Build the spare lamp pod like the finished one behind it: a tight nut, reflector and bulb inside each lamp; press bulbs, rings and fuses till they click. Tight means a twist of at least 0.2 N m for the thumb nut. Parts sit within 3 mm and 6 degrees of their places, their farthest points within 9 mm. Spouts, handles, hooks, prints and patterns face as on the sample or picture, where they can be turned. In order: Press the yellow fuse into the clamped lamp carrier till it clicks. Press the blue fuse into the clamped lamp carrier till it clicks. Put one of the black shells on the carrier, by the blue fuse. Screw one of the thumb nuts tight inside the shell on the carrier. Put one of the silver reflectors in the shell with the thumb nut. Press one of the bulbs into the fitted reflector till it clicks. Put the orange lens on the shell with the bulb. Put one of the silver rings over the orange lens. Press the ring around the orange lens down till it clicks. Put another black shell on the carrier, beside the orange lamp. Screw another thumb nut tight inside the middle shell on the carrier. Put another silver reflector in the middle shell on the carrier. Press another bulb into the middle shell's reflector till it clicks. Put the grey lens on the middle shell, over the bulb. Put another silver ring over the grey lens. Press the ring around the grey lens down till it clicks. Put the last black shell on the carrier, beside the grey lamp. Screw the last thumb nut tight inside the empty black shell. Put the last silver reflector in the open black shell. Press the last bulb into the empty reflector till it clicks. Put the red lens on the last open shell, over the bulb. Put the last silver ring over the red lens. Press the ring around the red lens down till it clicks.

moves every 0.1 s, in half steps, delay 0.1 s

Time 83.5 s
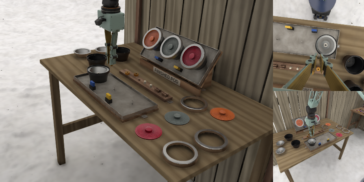C528 R468637596502600501440501580011e416454554

R424500494497484505500
R454516495
R480526497
R497520501501500503500
hold
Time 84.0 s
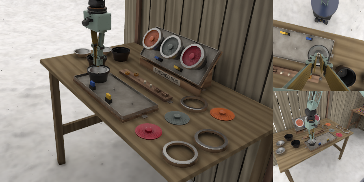C528 R456640595500600500434500575011e413453557

hold
hold
hold
R500520500
R500540500
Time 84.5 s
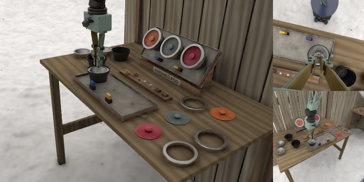C528 R456642595500600500434500575011e414454558

R500542500
R498530499
R500520500
R502518501
R500516500
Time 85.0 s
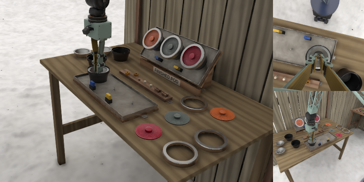C528 R456650595500600500434500575011e417460560

R500516500
R500518500
R500522500
hold
hold
R500508500
